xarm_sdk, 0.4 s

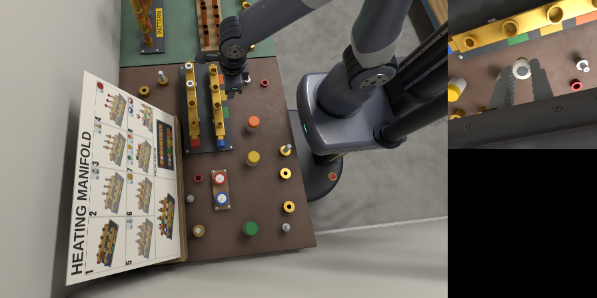R 420 -33 140, -1 0 -100, -1 -100 0, 23. Base. Camera 507 369 801, -6 -31 -95, -99 12 3
arm.set_servo_cartesian([419.7, -32.7, 139.7, 179.9, 0.8, -0.3])
arm.set_gripper_position(176)
base.move(0.0, 0.0, 0.0)

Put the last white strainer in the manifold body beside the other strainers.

arm.set_servo_cartesian([523.2, -28.6, 149.8, 179.9, 0.5, -0.3])
arm.set_gripper_position(153)
base.move(-0.2, 0.0, 0.0)
